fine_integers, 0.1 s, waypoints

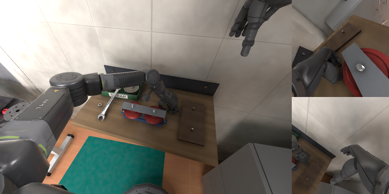R 472 -160 1264, 0 0 -100, 100 0 0, 96, tips 15 -12 123, 21 106 124, 4 106 125, -13 107 122, -28 104 102. L 488 -7 876, 1 0 -100, 9 100 0, 6, tips 18 -31 107, 18 -61 108, 6 -43 74, -10 -40 66, -22 -39 60. Base. Head 14 46. Camera 81 -3 1414, 66 18 -73, 24 -97 -2
47238,-15997,126381,22213,22203,35,9600,1494,-1203,12306,2111,10565,12424,395,10634,12532,-1255,10669,12162,-2815,10436,10223,48831,-675,87575,1441,31331,0,646,1759,-3055,10655,1804,-6092,10755,632,-4310,7435,-1014,-4002,6605,-2167,-3931,5955,0,0,0,2445,8015

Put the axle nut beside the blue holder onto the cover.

47284,-15978,126427,22223,22226,-23,9600,1492,-1201,12307,2112,10562,12425,393,10631,12533,-1256,10666,12164,-2816,10434,10224,48858,-661,87518,1443,31331,28,118,1809,-3469,10450,1853,-5643,10551,632,-4310,7137,-1014,-4003,6306,-2068,-3931,5656,12,8,7,2445,8009
